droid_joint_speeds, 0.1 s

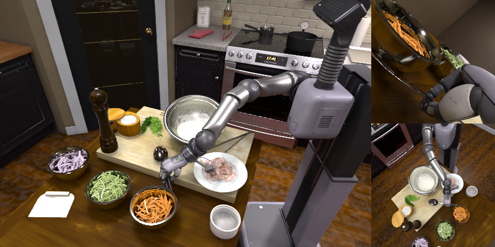R joints 101 -22 55 44 73 35 -109, 623 263 944, 27 14 -95, 89 34 30, 0, tips 13 34 103, 14 45 104, 5 36 57, -8 35 50. Torso joints 752. Camera 555 830 1613, 1 -81 -59, -100 -2 1

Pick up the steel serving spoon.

[0.11, 0.03, 0.09, 0.09, 0.13, 0.11, -0.13, 1.00, 0.000, 0.000, 0.000, 0.000, 0.010, 0.000, 0.000, 0.000, 0.012, 0.000, 0.000, 0.000, 0.000]
